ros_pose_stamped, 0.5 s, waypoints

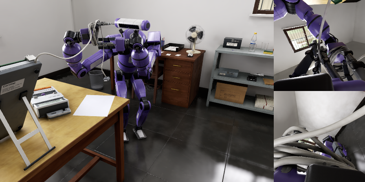R 581 -290 1215, 36 93 13, 12 9 -99, 101. L 487 -336 1139, -36 -93 -3, 93 -36 -3, 5. Camera 1815 -473 1376, -88 26 -40, 28 96 1
right_pose: {position: {x: 0.5809, y: -0.2904, z: 1.2145}, orientation: {x: -0.654, y: 0.093, z: -0.168, w: 0.732}}
right_gripper: {position: 0.1011}
left_pose: {position: {x: 0.4873, y: -0.3358, z: 1.1392}, orientation: {x: 0.587, y: 0.414, z: -0.580, w: 0.384}}
left_gripper: {position: 0.0051}

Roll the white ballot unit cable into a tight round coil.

right_pose: {position: {x: 0.5807, y: -0.2905, z: 1.2156}, orientation: {x: -0.655, y: 0.094, z: -0.167, w: 0.731}}
right_gripper: {position: 0.1038}
left_pose: {position: {x: 0.4946, y: -0.3409, z: 1.1008}, orientation: {x: 0.581, y: 0.399, z: -0.587, w: 0.399}}
left_gripper: {position: 0.0074}
